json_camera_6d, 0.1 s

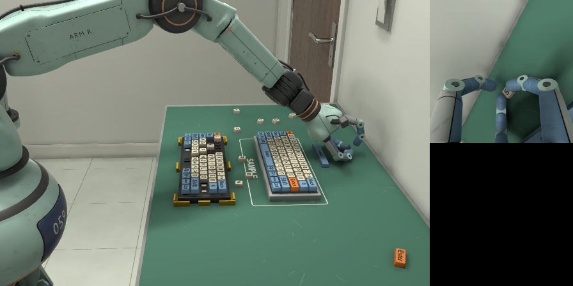R 346 17 1154, 75 60 29, -66 67 33, 19, tips 0 -18 132, 15 8 132, -15 8 132. Base. Camera 540, 0 -90 -43
{"arm": {"position": [0.346, 0.017, 1.154], "rotation": [0.000, 0.439, -0.898, -0.664, 0.672, 0.329], "gripper": 0.019, "thumb": [0.000, -0.018, 0.132], "index": [0.015, 0.008, 0.132], "middle": [-0.015, 0.008, 0.132]}, "base": [0.000, 0.000, 0.000]}

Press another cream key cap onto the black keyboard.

{"arm": {"position": [0.326, 0.022, 1.143], "rotation": [-0.001, 0.439, -0.898, -0.664, 0.671, 0.329], "gripper": 0.017, "thumb": [0.000, -0.018, 0.132], "index": [0.014, 0.008, 0.131], "middle": [-0.014, 0.008, 0.131]}, "base": [0.000, 0.000, 0.000]}
